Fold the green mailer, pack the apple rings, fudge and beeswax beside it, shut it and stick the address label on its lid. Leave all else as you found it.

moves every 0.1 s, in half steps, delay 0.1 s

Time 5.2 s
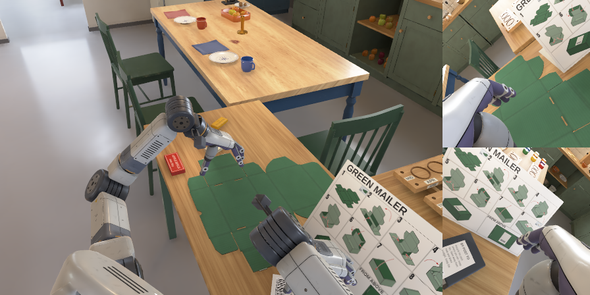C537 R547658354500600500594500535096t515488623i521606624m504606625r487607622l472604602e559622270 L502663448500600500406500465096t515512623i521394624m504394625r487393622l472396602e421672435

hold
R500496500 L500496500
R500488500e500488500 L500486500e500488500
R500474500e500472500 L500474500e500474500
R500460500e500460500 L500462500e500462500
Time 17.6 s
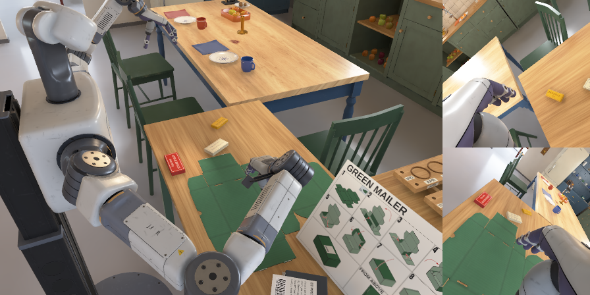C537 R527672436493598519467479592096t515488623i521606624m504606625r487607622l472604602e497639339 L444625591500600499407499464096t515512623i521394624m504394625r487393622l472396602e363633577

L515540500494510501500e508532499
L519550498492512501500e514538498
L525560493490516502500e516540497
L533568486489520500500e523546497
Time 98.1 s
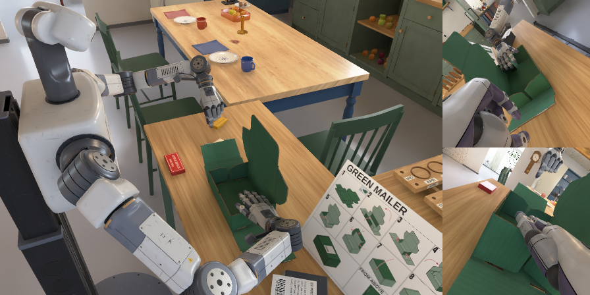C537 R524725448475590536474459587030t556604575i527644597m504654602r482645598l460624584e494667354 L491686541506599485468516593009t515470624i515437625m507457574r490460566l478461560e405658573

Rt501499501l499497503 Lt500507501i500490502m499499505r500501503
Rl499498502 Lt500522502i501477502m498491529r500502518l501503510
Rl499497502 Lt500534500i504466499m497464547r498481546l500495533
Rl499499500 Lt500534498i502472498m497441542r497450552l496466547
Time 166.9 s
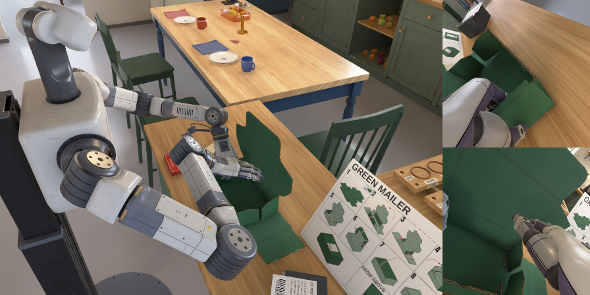C537 R509692462517598505595482527011t556595583i520619618m504621622r483629610l461618590e506663375 L502720505500600500471500596003t516460622i519441626m503443625r488443620l473442608e423673559

Rt469456496i500443501m503443454r506426452l516429472
Rt475468493i502470495m502482469r503471454l505459460
Rt486483495i500490498l505490472
Rt495495498i501495499m500499494r500500494l503499489
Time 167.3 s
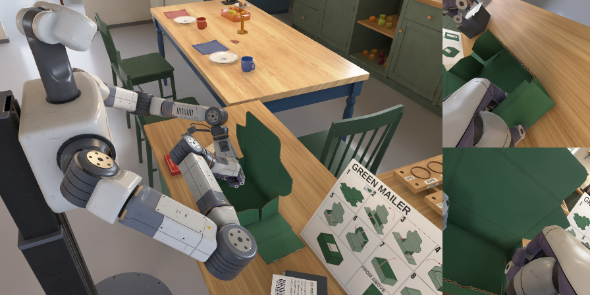C537 R509692462517598505595482527000t525548582i517550625m506544580r490540570l476539567e506663375 L502720505500600500471500596003t516460622i519441626m503443625r488443620l473442608e423673559

R500500504500498500500t497497499i500497499m500500495r500500498l501500495
R486504523503490492500t498498499i500498500e505500515
R479506533506488489500
R485504522505492491500 Lt501468482i500526488m502510496r500501500
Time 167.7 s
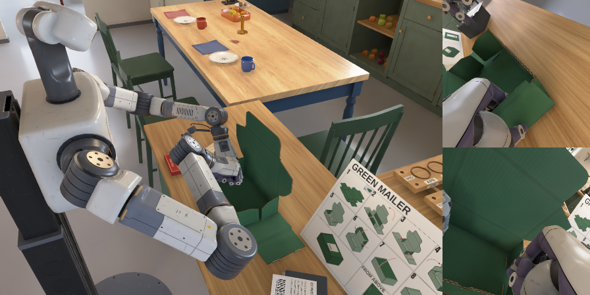C537 R507693464520598507593479531000t521544581i517547624m506544575r490540566l477539560e506664377 L502720505500600500471500596003t516460622i519441626m503443625r488443620l473442608e423673559

R496500506
hold
Ri500499500 L500500500500500500500
Li498525488r500501500
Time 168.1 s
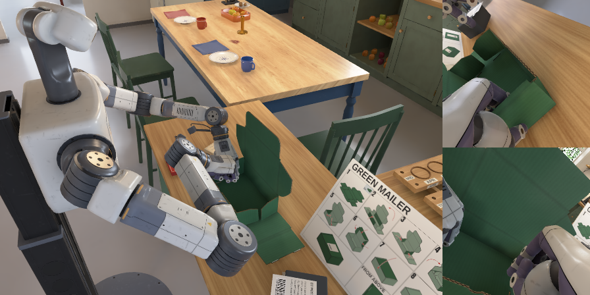C537 R506693466522597509592476532000t521544580i517548624m506544575r490540566l478539560e506664378 L502720505501600500470500595003t517460622i522441626m505443626r488444620l473442608e423673559

Ri500501500
Ri500501500
hold
R501500502
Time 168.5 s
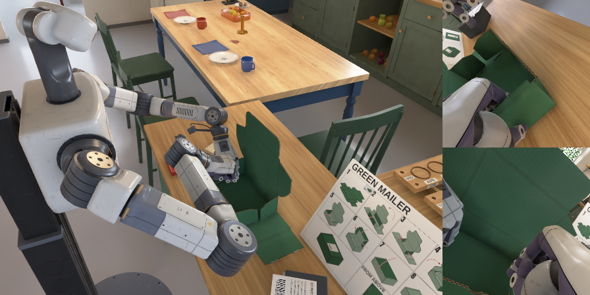C537 R506693466522597509592476532000t521544580i518546624m506544575r490540566l478539560e506664378 L502720505501600499470501595003t517460622i520441626m505443626r488444620l473442608e422673559

R484504524505490491500i500502501
R462508558510476478500
R448514575512466473500e497518547
R449514577514466472500e497514547
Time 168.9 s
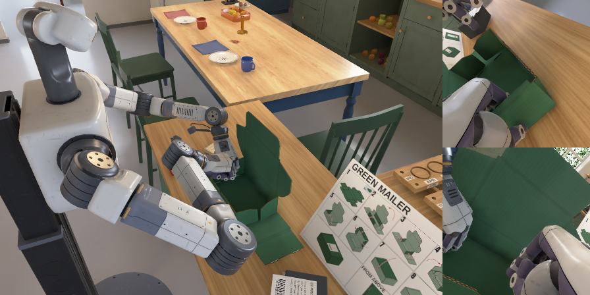C537 R502694474530594516585466540000t521544580i518547624m506544575r490540566l478539560e505667384 L502720505501600499470501596003t517460622i520441626m505443626r488444620l473442608e422673559

R457516576512472477500e493516549
R463522575510480483500e487520556
R474526570506488489500e486520558
R482528564e485518557
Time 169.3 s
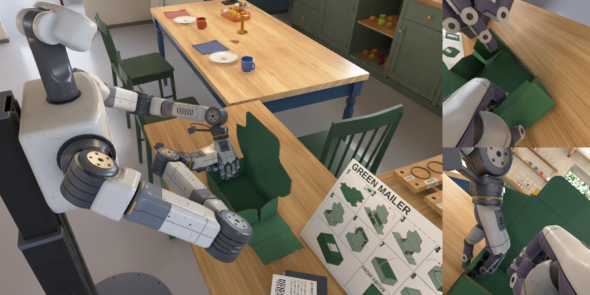C537 R494697490539587529571451551000t521544580i518548625m506544575r490540566l478539560e503670395 L502720505501600499470501596003t517460622i520441626m505443626r488444620l473442608e422673559

R491520543
R496510521 Lt499468482m500511495
hold
hold
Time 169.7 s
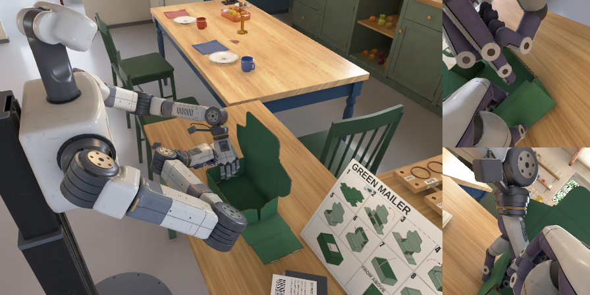C537 R492701498540587530569450552000t521544580i518548625m506544575r490540566l478539560e502672400 L502720505501600499470501596003t517460622i520441626m505443626r488444620l473442608e422673559

hold
hold
R500504500
R500510500
R500514500500502500500
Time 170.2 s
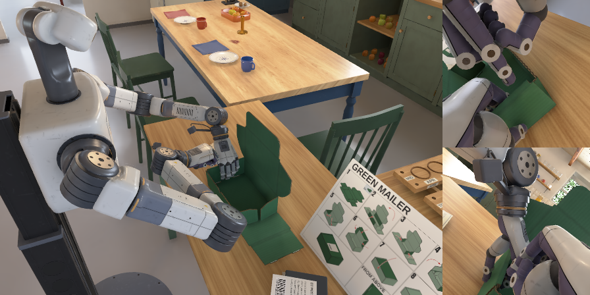C537 R492701498540587530569450552000t521544580i518548625m506544575r490540566l478539560e502672400 L502720505501600499470501596003t516460622i520441626m505443626r488444620l473442608e422673559

R500514500
R501514502500502500500 L500502500
R501514502 L500504500
R500514500 L500506500
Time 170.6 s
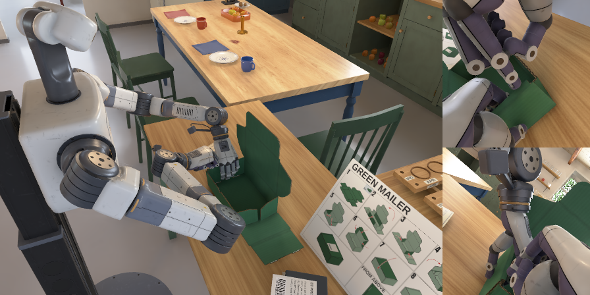C537 R492704498541587529570450551000t521544580i518548625m506544575r490540566l478539560e500674400 L502720505501600499470501595003t516460622i520441626m505443626r488444620l473442608e422673559

R500516500 L500508500
R502520499
R502524499i500499500 L500510500
R503528501
